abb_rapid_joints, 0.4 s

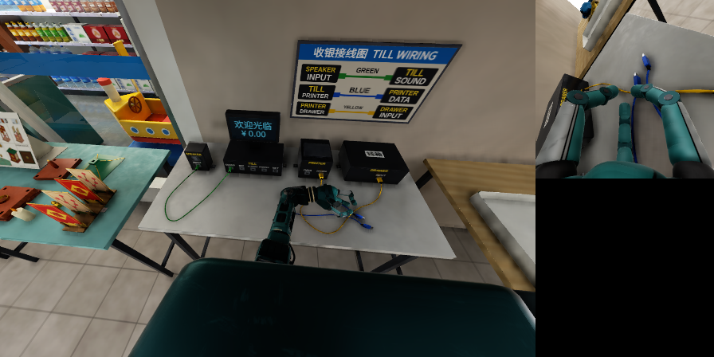R joints 101 36 47 -107 -76 -89, -255 -478 875, -91 4 -42, 41 17 -89, 23, tips 0 -20 152, 17 10 153, -18 10 152. Torso joints 595. Base. Head -85 50. Camera 37 -77 1488, 6 -64 -77, -100 -9 0
MoveAbsJ [101.4,35.8,46.9,-107.3,-76.3,-88.6], vmax, fine, tool0;
g_MoveTo 23.0;
Set_thumb [0.0,-19.6,152.3];
Set_index [16.9,9.8,152.8];
Set_middle [-17.6,10.2,152.4];
Set_torso [594.9];
Set_base [0.0,0.0,0.0];
Set_head [-85.0,49.9];

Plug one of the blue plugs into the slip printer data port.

MoveAbsJ [103.5,42.0,38.6,-99.2,-85.9,-80.2], vmax, fine, tool0;
g_MoveTo 22.7;
Set_thumb [0.0,-20.1,152.3];
Set_index [16.6,10.2,152.8];
Set_middle [-17.6,10.0,152.8];
Set_head [-84.9,49.9];
